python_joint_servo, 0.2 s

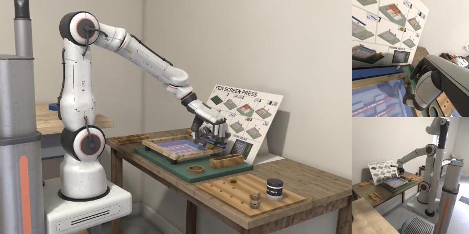R joints 4 -7 127 -57 48 66, 532 -124 57, 1 -2 -100, 61 -79 2, 13, tips 25 42 155, 25 90 156, 9 62 105, -14 57 94, -31 55 85. Torso joints 351. Base. Camera -494 -1095 455, 64 74 -20, 76 -65 3
arm.servo_j([0.073, -0.119, 2.222, -1.001, 0.834, 1.147])
arm.gripper.move(0.013)
arm.move_thumb(0.025, 0.042, 0.155)
arm.move_index(0.025, 0.090, 0.156)
arm.move_middle(0.009, 0.062, 0.105)
arm.move_ring(-0.014, 0.057, 0.094)
arm.move_little(-0.031, 0.055, 0.085)
torso.move(0.351)
base.move(0.000, 0.000, 0.000)

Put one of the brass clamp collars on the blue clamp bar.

arm.servo_j([0.072, -0.112, 2.225, -1.005, 0.829, 1.155])
arm.gripper.move(0.012)
arm.move_index(0.025, 0.091, 0.156)
arm.move_ring(-0.014, 0.057, 0.093)
arm.move_little(-0.030, 0.056, 0.084)
